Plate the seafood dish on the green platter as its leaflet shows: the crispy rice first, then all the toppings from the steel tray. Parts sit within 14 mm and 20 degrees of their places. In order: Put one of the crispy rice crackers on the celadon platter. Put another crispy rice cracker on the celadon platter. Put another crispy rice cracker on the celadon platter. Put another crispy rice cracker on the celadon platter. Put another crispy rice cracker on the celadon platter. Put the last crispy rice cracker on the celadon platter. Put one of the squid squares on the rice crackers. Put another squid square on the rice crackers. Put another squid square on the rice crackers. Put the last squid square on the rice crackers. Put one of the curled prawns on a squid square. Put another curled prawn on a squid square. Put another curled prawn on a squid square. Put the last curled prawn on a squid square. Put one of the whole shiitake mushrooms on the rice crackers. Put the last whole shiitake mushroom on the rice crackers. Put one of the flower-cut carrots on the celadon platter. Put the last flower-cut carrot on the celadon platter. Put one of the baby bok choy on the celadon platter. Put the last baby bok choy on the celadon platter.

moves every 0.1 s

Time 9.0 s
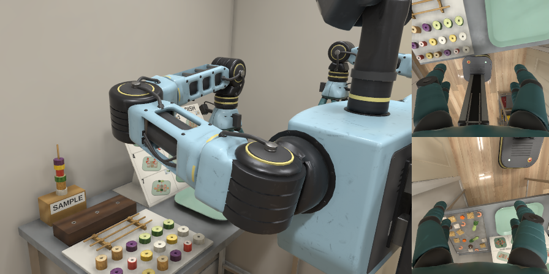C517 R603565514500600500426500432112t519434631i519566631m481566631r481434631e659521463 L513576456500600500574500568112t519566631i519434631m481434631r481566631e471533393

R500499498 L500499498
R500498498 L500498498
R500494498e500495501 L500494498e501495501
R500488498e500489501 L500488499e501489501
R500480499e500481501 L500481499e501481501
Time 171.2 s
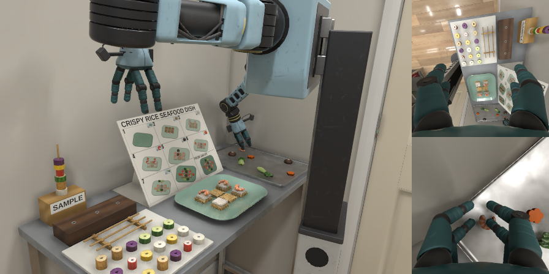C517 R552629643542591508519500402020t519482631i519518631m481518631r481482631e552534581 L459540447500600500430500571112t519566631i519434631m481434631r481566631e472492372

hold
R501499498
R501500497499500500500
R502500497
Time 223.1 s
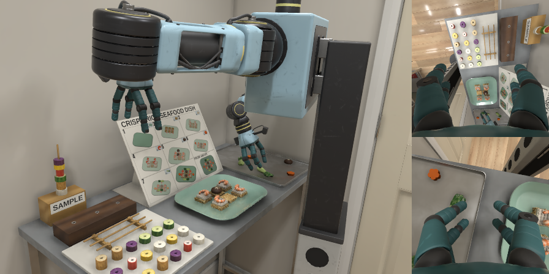C517 R556619557543588482463499407044t519470631i519530631m481531631r481470631e586522592 L459551447500600500430500571112t519566631i519434631m481434631r481566631e472503372

R563499564500452495500
R562499564501452495500
R562499563501452495500
R561500563502452495500
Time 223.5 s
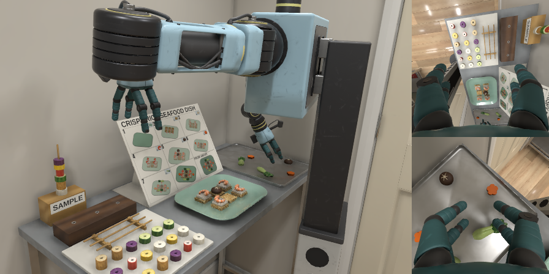C517 R576619580550586508517500401045t519470631i519530631m481531631r481470631e594511592 L459551447500600500430500571112t519566631i519434631m481434631r481566631e472503372

R559501561502452496500
R554506556502454497500
R546511548502459497500
R533516533502468498500
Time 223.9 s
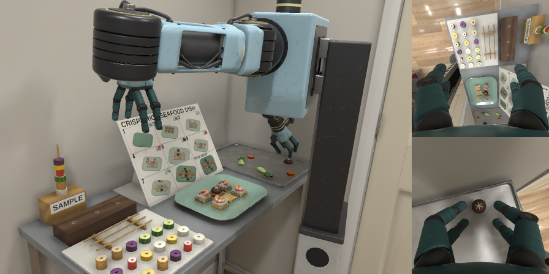C517 R592620599543584532560500420045t519470631i519530631m481531631r481470631e598503590 L459551447500600500430500571112t519566631i519434631m481434631r481566631e472503372

R521518520502478498500
R510513509501488499500
R505507503501494500500
hold
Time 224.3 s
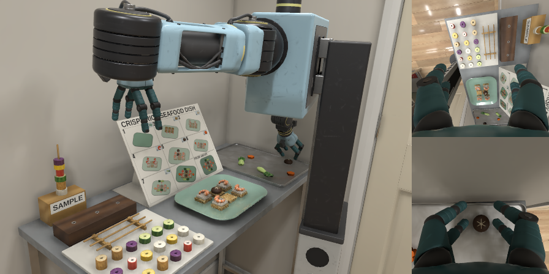C517 R599625607535583543578499438045t519470631i519530631m481531631r481470631e598506590 L459551447500600500430500571112t519566631i519434631m481434631r481566631e472503372

hold
R500500498
hold
R500500497
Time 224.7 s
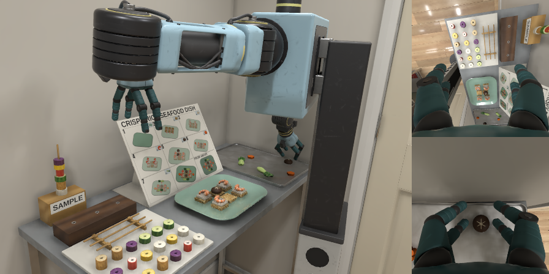C517 R599625607535583544579500438045t519470631i519530631m481531631r481470631e598506590 L459551447500600500430500571112t519566631i519434631m481434631r481566631e472503372

R500500497
R500504497
R500509497
R500512498
